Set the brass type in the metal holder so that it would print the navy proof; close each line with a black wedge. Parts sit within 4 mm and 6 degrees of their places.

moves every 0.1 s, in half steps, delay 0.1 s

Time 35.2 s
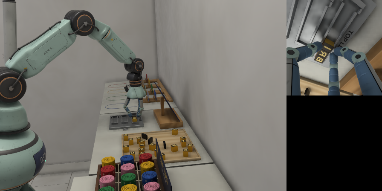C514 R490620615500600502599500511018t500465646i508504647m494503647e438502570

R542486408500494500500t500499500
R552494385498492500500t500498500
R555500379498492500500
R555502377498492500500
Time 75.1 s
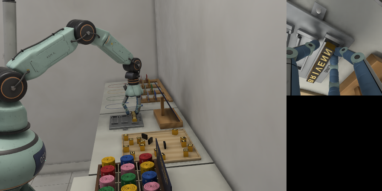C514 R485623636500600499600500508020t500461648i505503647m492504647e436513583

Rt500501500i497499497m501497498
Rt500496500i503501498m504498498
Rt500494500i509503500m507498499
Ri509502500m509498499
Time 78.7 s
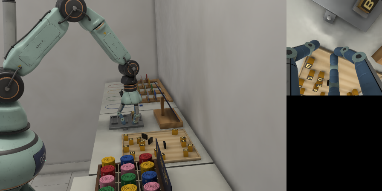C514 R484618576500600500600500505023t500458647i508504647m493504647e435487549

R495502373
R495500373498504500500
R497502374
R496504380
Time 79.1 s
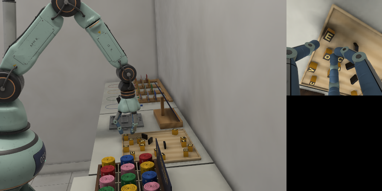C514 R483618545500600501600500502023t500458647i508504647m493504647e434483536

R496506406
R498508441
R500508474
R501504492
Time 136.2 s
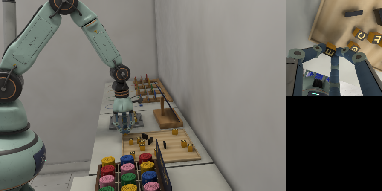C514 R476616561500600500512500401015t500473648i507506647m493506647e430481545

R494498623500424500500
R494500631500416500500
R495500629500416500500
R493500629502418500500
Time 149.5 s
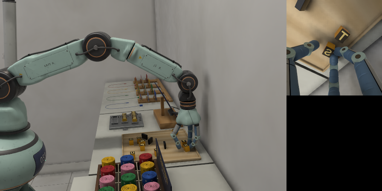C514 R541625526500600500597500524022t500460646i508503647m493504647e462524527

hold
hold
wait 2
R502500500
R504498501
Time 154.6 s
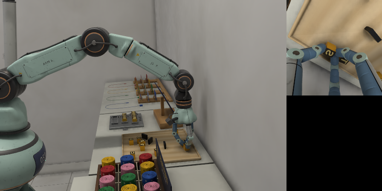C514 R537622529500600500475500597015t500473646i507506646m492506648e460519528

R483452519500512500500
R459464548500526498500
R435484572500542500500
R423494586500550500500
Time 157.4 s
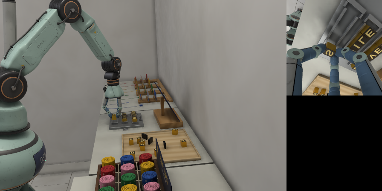C514 R462619612501600494599500513015t500473646i507506646m492505648e426490571

R500518500
R500514500
R500512500
R500510500
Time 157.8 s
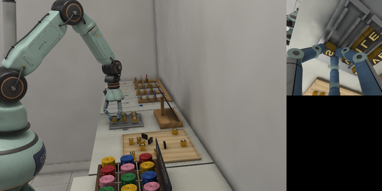C514 R462622612501600495599500513015t500473646i507506646m492505648e427492572

R500506498
R501502496
hold
hold
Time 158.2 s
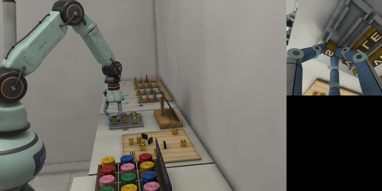C514 R462623612501600495599500513014t500473646i507506646m492505648e427493572

hold
Rt500488500i501496501m502497498
Rt500483499i501494500m502496496
Rt500484499i501493501m503496496
Rt500494500i500494500
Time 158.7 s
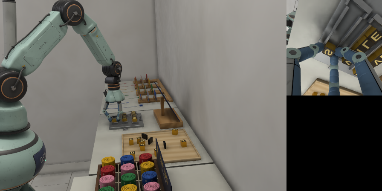C514 R463623612501600495599500513022t500458646i507503647m493503645e427493572

Rt500505500i500495499m503498498
Rt500508501i500497498m503499500
hold
hold
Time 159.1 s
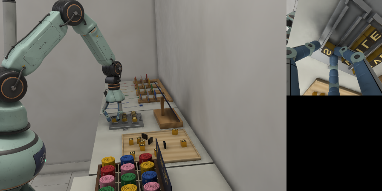C514 R463623612501600495599500513019t500463646i508503647m494503645e427493572

Rt500502500i499502499m499501501
Ri498503499
Ri497504499
Ri498501500
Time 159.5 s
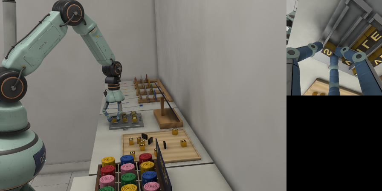C514 R462623612501600495599500513019t500465647i507505646m493504647e427493572

Ri500499500
Ri500498500
Ri500497500m501498499
R504500501i500498500m502497499
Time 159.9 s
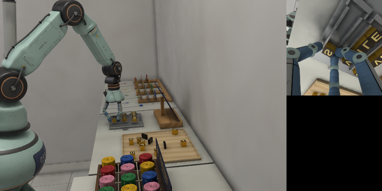C514 R462623612501600495599500513019t500466647i507506647m492505647e427493572

R506498499
R504490499
R505480495500496500500t500499500m501500500
R512474476500482500500m500501500
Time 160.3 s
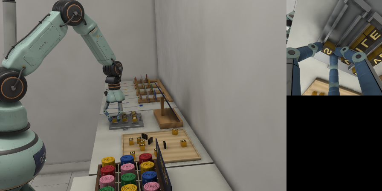C514 R463622612501600495599500513018t500466647i508504647m493502646e427492571

R522476451502464500500
R536486421502442500500m500501500
R547496398502426500500
R554500385502418500500
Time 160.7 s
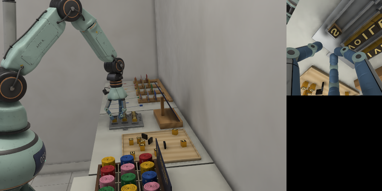C514 R471618596502600497586500551019t500465647i508504647m493503647e429487561

R554500383502414502500
R552500385500414502500
R551500387500416502500
R551502391500418502500
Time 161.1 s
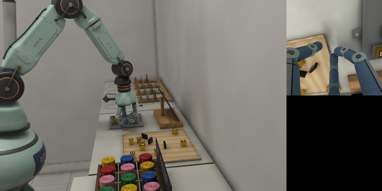C514 R481618574501600500546500589019t500465647i508504647m493503647e434486548

R545506402498426502500
R532510430498448500500
R519510461498470500500
R506506487498488500500
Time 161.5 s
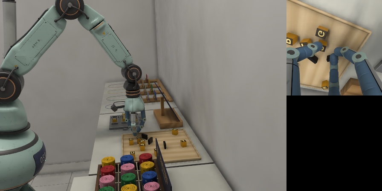C514 R489619556500600501502499600019t500465647i508504647m493503647e438488541

R500502498
hold
hold
hold
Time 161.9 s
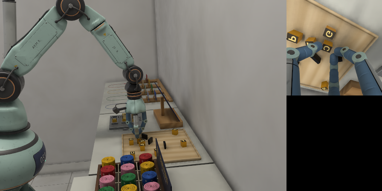C514 R489620555500600500499500600019t500465647i508504647m493503647e438488541

R504502501
R506504501
R504508499
R504512499
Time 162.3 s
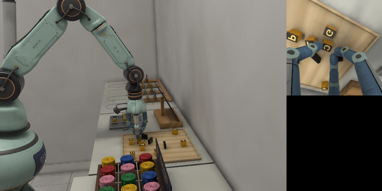C514 R490621555500600500499500600019t500465647i508504647m493503647e439489541

R502518500
R500520500
R500516500
R500510500
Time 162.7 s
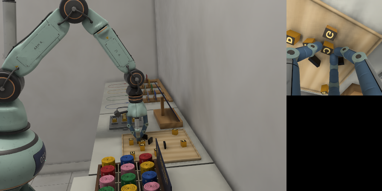C514 R491625555500600500499500600019t500465647i508504647m493503647e441491542

hold
hold
hold
Rt500509500
hold
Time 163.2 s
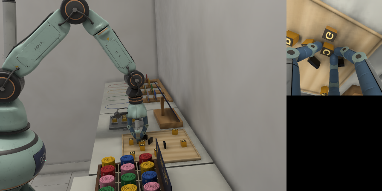C514 R491625555500600500499500600019t500465647i508504647m493503647e441491542

Rt500510500
Rt500513498
Rt500516497i499499499m501499499
Rt500517495i498497498m502497498
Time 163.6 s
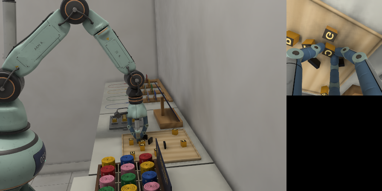C514 R491625555500600500499500600016t500472648i507506647m492506647e441491542

Rt500516494i498494498m502493497
Rt500513493i498490497m503489496
Rt500511493i497486496m503485495
hold
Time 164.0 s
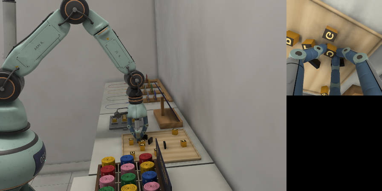C514 R491625555500600500499500600015t500475647i507507647m492508647e441491542

hold
hold
R500490500
R500476502500498500500
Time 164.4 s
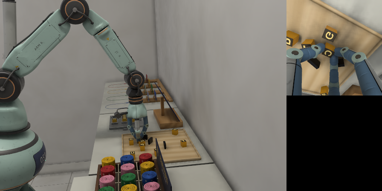C514 R491624555500600500499500600014t500471647i507504647m492504647e441491542

R494460509500492500500
R486450522500482500500
R471462552500460500500
R454484581500438500500
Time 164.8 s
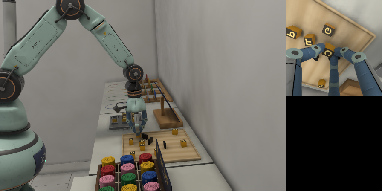C514 R489616558500600500489500599014t500471647i507504647m492504647e435485543

R444498602500424500500
R439500607500418500500
R439500607500418500500
R437500609500416502500
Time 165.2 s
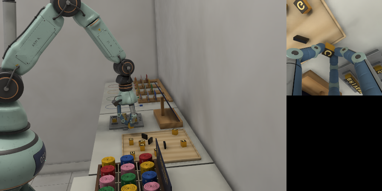C514 R475615583501600500431501572014t500471647i507504647m492504647e429484553

R437500611500414502500
R437498609502416500500
R442500602502422500500
R448502591502430500500
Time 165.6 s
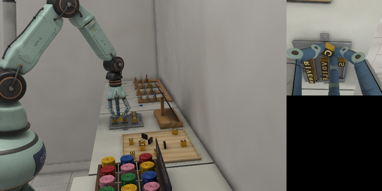C514 R463615603500600499403501525014t500471647i507504647m492504647e424485565

R465502563502450500500
R480502535502472500500
R492502513
R499500504500498500500
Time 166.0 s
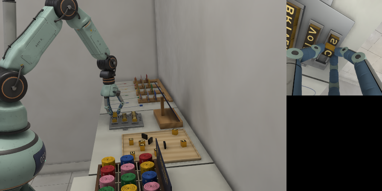C514 R456616615500600500400500493014t500471647i507504647m492504647e422487570

hold
hold
R498510500
R496520501500498500500
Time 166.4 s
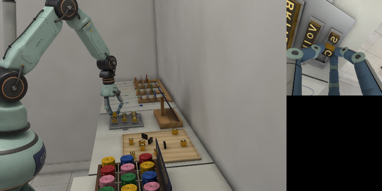C514 R456616616500600500400500493014t500471647i507504647m492504647e422487570

R498524502
R500520502
R500518500
R500516500
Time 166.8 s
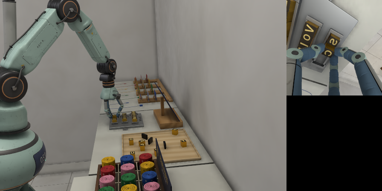C514 R456621616500600500400500491014t500471647i507504647m492504647e424490572

R500512498
R500510498
R501506496
R501502496
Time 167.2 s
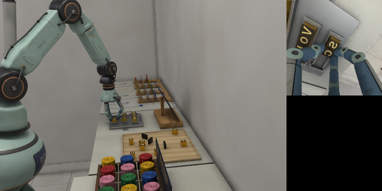C514 R456623616500600500400500492014t500471647i507504647m492504647e425491573

R501502496t500505500i501501500m502501500
Rt500507500m503502500
Rt500510499i502501500m504502500
Rt500512498i501499500m504500499
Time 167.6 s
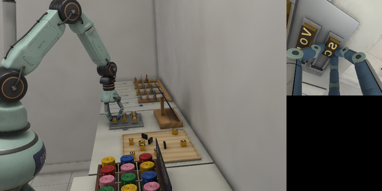C514 R456623615501600500400501492016t500472648i507506647m493506647e425491573

Rt500494499i500496499m504497498
Rt500485499i499494499m503494498
Rt500487498i498491498m502491497
Rt500484498i497494499m500495499
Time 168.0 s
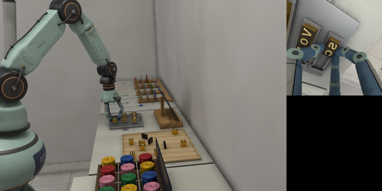C514 R456623615501600500400500492019t500463647i508504647m494504647e425491573

Rt500496500i497496499m499499499
Rt500501501i497499499m499502500
Rt500508502i497501499m499503500
Rt500506501i497503499m500503500
